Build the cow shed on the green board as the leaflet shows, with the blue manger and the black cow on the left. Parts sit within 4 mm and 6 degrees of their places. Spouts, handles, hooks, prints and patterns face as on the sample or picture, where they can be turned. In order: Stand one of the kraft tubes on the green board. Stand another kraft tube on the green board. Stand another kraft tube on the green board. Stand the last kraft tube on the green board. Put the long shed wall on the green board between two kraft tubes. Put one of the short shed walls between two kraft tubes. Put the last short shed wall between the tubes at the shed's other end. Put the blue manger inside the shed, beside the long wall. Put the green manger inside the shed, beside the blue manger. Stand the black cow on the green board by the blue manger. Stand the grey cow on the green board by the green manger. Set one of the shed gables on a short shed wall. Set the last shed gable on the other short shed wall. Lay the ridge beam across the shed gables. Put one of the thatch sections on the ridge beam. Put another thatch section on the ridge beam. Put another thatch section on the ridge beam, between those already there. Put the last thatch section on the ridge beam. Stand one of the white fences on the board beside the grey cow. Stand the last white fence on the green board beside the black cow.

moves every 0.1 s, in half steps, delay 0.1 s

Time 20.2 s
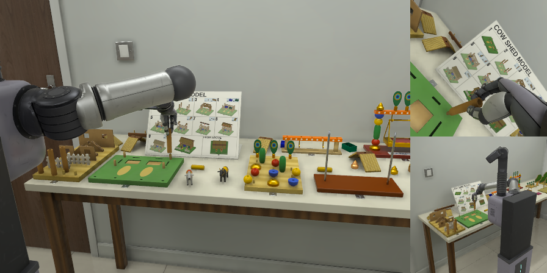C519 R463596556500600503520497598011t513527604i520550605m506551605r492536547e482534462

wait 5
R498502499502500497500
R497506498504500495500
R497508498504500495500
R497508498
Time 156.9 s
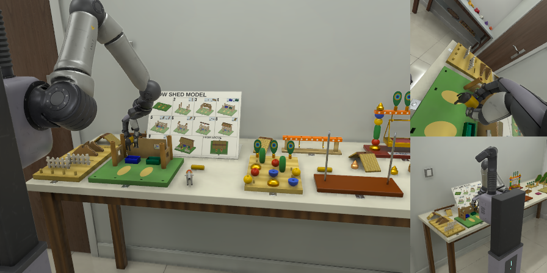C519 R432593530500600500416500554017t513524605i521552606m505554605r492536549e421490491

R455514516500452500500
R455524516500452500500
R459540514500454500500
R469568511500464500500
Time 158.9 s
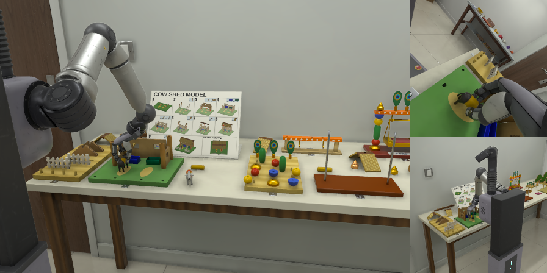C519 R422615533499600498403499523017t513524605i521552606m505554605r492536549e423507505

R498502499500500500500
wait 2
Rt500506499i499496499m500498500
Rt500502500i500499500m500499500
Rt500499500i500501500m500501500
Rt500498500i500502500m500502500
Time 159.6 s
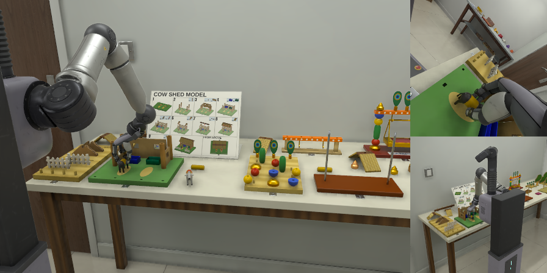C519 R422615533499600498403499523020t513522605i521554606m506555605r492536549e423507505

Rt500497500i500503500m500504500
Rt500496500i500505500m500505500
Rt500494500i500510500m500507500r500499503
Ri499508500r500499504
Ri499505499r500499505
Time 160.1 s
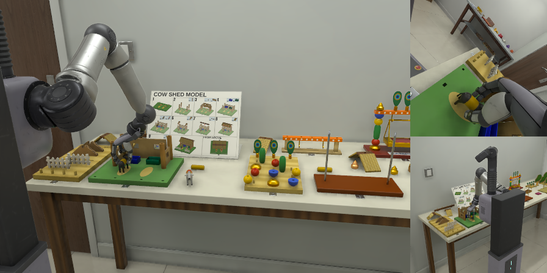C519 R422615533499600498403499523033t513517605i520562606m506562605r492535551e423507505

Rr500499504
hold
hold
Rr500500501
Ri500499500
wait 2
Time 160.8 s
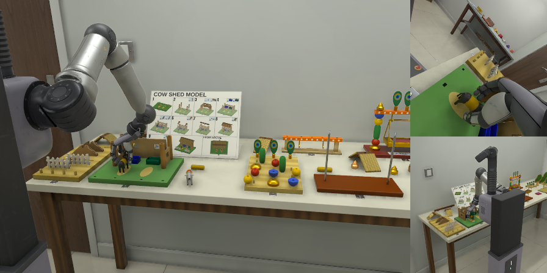C519 R422615533499600498403499523035t513515605i520563605m506563606r492534555e423507505

R498480499
R498460499
R498442499
R497434498
R498422499e481450462
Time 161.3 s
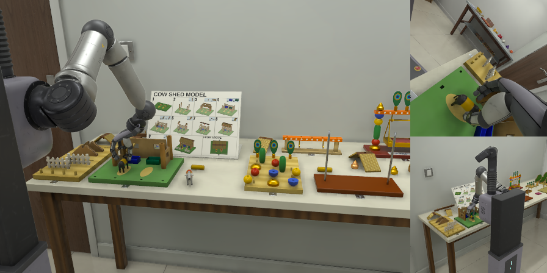C519 R422609533499600498403499523035t513515605i520563605m506563606r492534555e421502502

R497408500e477444454
R497390500e476438443
R497378498e486432431
R497374498e488436427
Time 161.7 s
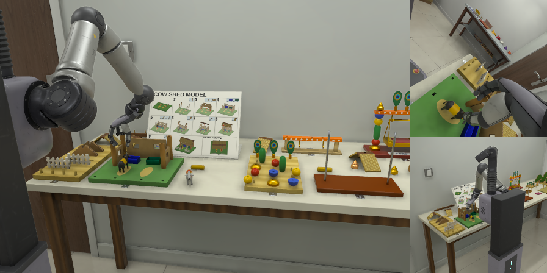C519 R422594534499600498403499523035t513515605i520563605m506563606r492534555e417492493

R498380499
R500402500
R499426502
R497456500
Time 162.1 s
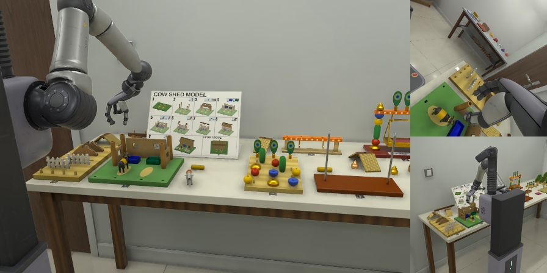C519 R422575533499600498403499523035t513515605i520563605m506563606r492534555e414485484

hold
hold
hold
hold
